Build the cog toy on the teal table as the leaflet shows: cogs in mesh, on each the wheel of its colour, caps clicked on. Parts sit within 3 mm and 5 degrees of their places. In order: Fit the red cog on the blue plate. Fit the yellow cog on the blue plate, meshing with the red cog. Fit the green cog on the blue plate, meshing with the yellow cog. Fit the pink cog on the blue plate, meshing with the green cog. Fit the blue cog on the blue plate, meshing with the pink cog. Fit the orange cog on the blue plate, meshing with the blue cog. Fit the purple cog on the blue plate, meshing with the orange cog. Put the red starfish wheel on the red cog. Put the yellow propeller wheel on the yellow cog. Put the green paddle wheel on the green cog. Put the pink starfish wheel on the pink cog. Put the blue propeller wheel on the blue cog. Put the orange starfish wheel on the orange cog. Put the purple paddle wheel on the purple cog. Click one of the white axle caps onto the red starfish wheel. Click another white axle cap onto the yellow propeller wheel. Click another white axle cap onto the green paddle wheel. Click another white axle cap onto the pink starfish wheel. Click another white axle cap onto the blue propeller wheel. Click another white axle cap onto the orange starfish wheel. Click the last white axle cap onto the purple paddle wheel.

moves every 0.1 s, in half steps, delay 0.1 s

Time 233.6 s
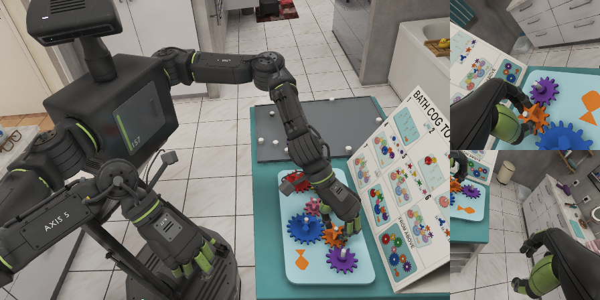C540 R467639332500600501582501442045t515517624i524576625m507577625r490540566l478539559e381603307 L547672366500600500427500569017t515470623i524437625m506438624r490457556l478458550e518609458

hold
Lt501492498i499505499m500504499
L499496504t499500500i500501500m500501500
Lt500502500i500498500m500498500
Lt500504500i500496500m500496500
Lt500511500i500489500m500488500r500501502l500501501
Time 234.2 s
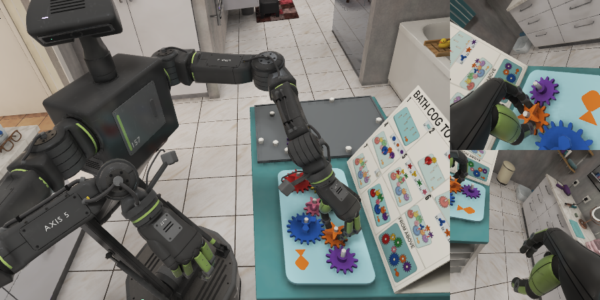C540 R467640332500600501582501442045t515517624i524576625m507577625r490540566l478539559e381603307 L547671367500600500427500569020t515472624i525436625m506437625r490457556l478458550e518609459

L499498502t500523501i500474500m500473500r500503503l501502505
Li499470498m501470499r500501505l500501504
L499496502t500513500i499484499m501483499r500501503l500500504
L498486503i499498500m500497500r500500502l501501504
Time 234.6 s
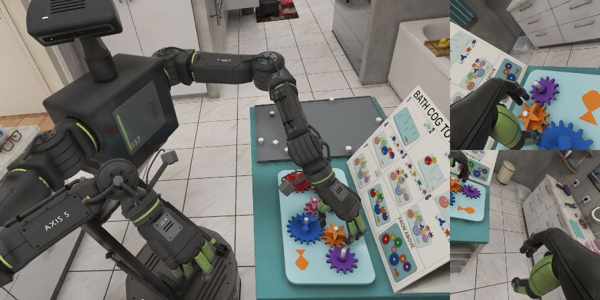C540 R467639332500600501582501442045t515517624i524576625m507577625r490540566l478539559e381603307 L547672367500600500427500569065t515492625i524411625m506412625r490459559l478460554e518609458

L499474507i500504501m500504501r500500502
L503462525500498500500i500503501r500500502l501501503e505472522
L507456549500492500500i500502500r500500502
L510466577500486500500r500500502
